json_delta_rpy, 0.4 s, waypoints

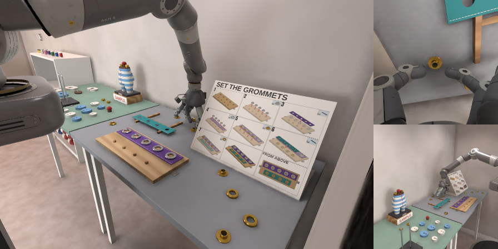R 707 106 36, 0 0 -100, 15 99 0, 36, tips 0 -31 158, 30 125 157, 0 28 160, -30 121 160. Camera 108 -553 435, 59 70 -41, 77 -64 1

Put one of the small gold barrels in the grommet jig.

{"arm": {"position": {"x": 0.1, "y": -0.8, "z": -3.1}, "rotation": {"roll": 0.0, "pitch": 0.1, "yaw": 3.1}, "thumb": {"thumb_x": 0.0, "thumb_y": 0.3, "thumb_z": -0.1}, "index": {"index_x": 0.0, "index_y": -0.1, "index_z": 0.1}, "middle": {"middle_x": 0.0, "middle_y": 0.0, "middle_z": 0.2}, "ring": {"ring_x": 0.0, "ring_y": 3.9, "ring_z": -3.8}}}
